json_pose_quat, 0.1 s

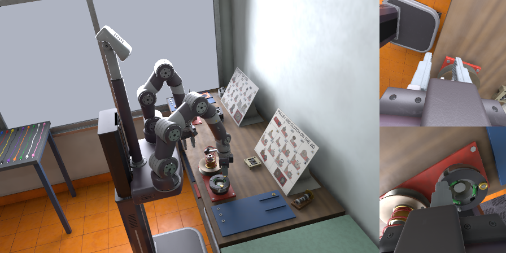R 369 -66 95, 0 0 -100, -32 -95 0, 0. L 233 190 130, 0 0 -100, 99 17 0, 39. Base. Camera 43 -1288 1188, 12 84 -53, 97 -21 -11
{"right": {"position": [0.369, -0.066, 0.095], "rotation": [0.000, -0.986, 0.164, 0.001], "gripper": 0.000}, "left": {"position": [0.233, 0.190, 0.130], "rotation": [0.002, 0.646, 0.764, 0.001], "gripper": 0.039}, "base": [0.000, 0.000, 0.000]}

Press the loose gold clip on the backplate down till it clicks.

{"right": {"position": [0.369, -0.066, 0.091]}}
